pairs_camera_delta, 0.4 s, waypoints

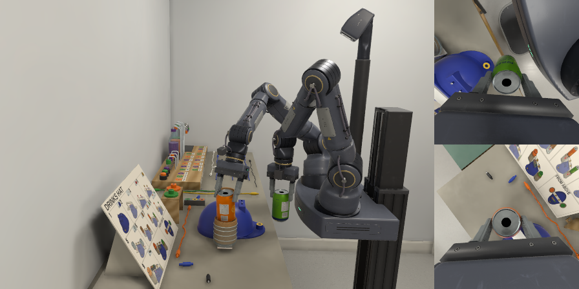R 30 181 1290, -24 96 -12, -84 -14 53, 63. L 246 197 1423, -2 98 22, 84 13 -52, 64. Base. Camera 648, 2 -98 -22

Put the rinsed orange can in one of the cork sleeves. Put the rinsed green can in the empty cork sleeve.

R: position x=+2 y=+1 z=+2 rotation rx=-1.0 ry=-0.1 rz=+0.2 grip=-2 | L: position x=+0 y=+0 z=+0 rotation rx=-0.1 ry=+0.0 rz=+0.0 grip=-1
